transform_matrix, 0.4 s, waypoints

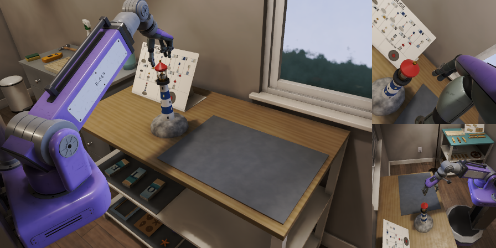R 543 250 1175, -1 0 -100, 92 38 -1, 80, tips 15 0 122, 24 95 122, 6 95 123, -9 31 79, -18 32 70. Camera 23 -703 1565, 45 71 -54, 81 -58 -9
matrix: -0.383 0.924 -0.007 0.543 0.924 0.383 0.000 0.250 0.003 -0.007 -1.000 1.175; gripper: 0.080; thumb: 0.015 0.000 0.122; index: 0.024 0.095 0.122; middle: 0.006 0.095 0.123; ring: -0.009 0.031 0.079; little: -0.018 0.032 0.070

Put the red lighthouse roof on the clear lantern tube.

done
